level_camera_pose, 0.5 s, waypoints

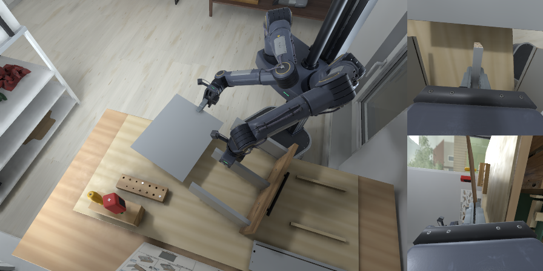R -35 881 654, -53 1 -85, -15 98 10, 2. L 80 871 400, -16 98 11, 54 0 84, 15. Base. Camera 988, -1 86 51, 100 2 0
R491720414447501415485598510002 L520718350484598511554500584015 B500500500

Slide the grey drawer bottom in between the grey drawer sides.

R496721411449499414483598509000 L520717350484598510554500584000
